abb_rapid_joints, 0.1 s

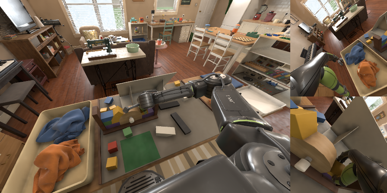R joints 82 40 -101 117 39 -82 81, 470 -152 871, -1 -18 -98, 100 1 -1, 40, tips 14 18 124, 23 73 125, 6 73 125, -10 42 56, -22 42 51. L joints -12 85 69 120 97 -109 27, 296 415 1196, 0 0 -100, -100 0 0, 96, tips 15 12 123, 23 -106 124, 6 -106 125, -10 -40 66, -21 -39 60. Torso joints 407. Base. Head -20 45. Camera 98 -26 1384, 66 -24 -71, -34 -94 0
T_ROB_R: MoveAbsJ [82.0,40.3,-101.3,117.0,38.7,-81.9,81.3], vmax, fine, tool0;
T_ROB_R: g_MoveTo 40.0;
T_ROB_R: Set_thumb [14.4,17.8,124.4];
T_ROB_R: Set_index [23.3,73.0,125.0];
T_ROB_R: Set_middle [6.2,72.7,125.1];
T_ROB_R: Set_ring [-10.1,42.2,56.1];
T_ROB_R: Set_little [-22.0,42.1,50.8];
T_ROB_L: MoveAbsJ [-11.6,85.0,68.7,120.1,97.4,-108.8,27.0], vmax, fine, tool0;
T_ROB_L: g_MoveTo 96.0;
T_ROB_L: Set_thumb [15.1,12.3,123.0];
T_ROB_L: Set_index [23.3,-105.5,124.3];
T_ROB_L: Set_middle [6.2,-106.2,125.3];
T_ROB_L: Set_ring [-9.7,-40.1,66.2];
T_ROB_L: Set_little [-21.1,-38.9,60.0];
Set_torso [406.8];
Set_base [0.0,0.0,0.0];
Set_head [-20.0,45.0];

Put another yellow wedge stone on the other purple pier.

T_ROB_R: g_MoveTo 45.2;
T_ROB_R: Set_thumb [14.5,14.3,124.5];
T_ROB_R: Set_index [23.5,76.4,125.2];
T_ROB_R: Set_middle [6.2,75.9,125.2];
T_ROB_R: Set_ring [-10.2,42.4,56.0];
T_ROB_R: Set_little [-21.6,42.1,50.6];
T_ROB_L: Set_thumb [15.0,12.0,123.1];
T_ROB_L: Set_index [22.6,-105.7,124.2];
T_ROB_L: Set_ring [-9.8,-40.4,66.2];
T_ROB_L: Set_little [-20.9,-38.9,60.0];
Set_base [0.0,0.1,0.0];
